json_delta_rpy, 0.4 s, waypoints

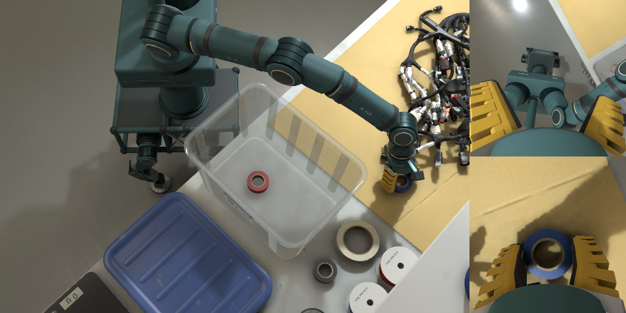R 703 -523 20, 17 -34 -93, -89 -45 0, 55. L 392 -36 530, 0 0 -100, 0 -100 0, 87. Camera 275 -1086 1364, -2 43 -90, 100 0 -3

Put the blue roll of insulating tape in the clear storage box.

{"right": {"position": {"x": -0.9, "y": -0.6, "z": 17.0}, "grip": 0.53}, "left": {"position": {"x": -0.1, "y": 0.1, "z": 0.0}}}
